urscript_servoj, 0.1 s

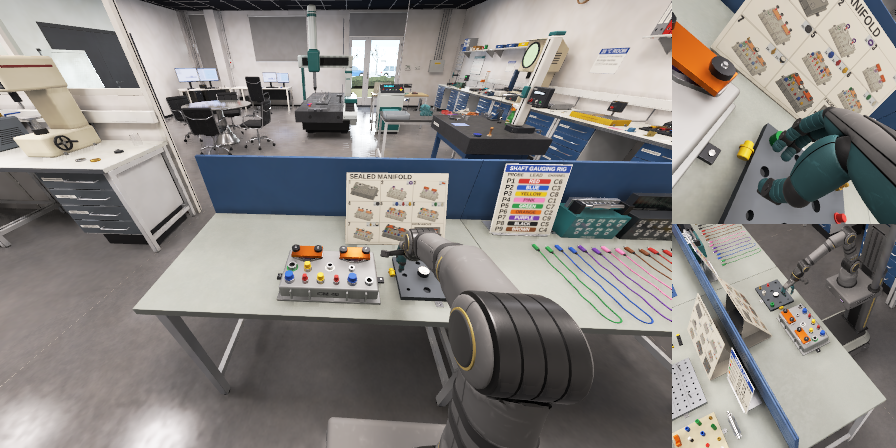R joints -6 11 -10 108 -4 24 11, 539 -17 115, 1 1 -100, 99 -17 1, 30, tips 13 18 104, 20 61 105, 5 60 105. Torso joints 511. Base. Camera 27 163 639, 81 4 -59, 5 -100 0
servoj([-0.1107, 0.1937, -0.1660, 1.8876, -0.0762, 0.4110, 0.1900])
rq_move(161)
set_thumb([0.013, 0.018, 0.104])
set_index([0.020, 0.061, 0.105])
set_middle([0.005, 0.060, 0.105])
set_torso([0.511])
set_base([0.000, 0.000, 0.0000])

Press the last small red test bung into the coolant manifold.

servoj([0.1964, 0.3099, -0.0678, 1.7726, 0.2083, 0.4108, -0.2493])
rq_move(160)
set_index([0.020, 0.060, 0.105])
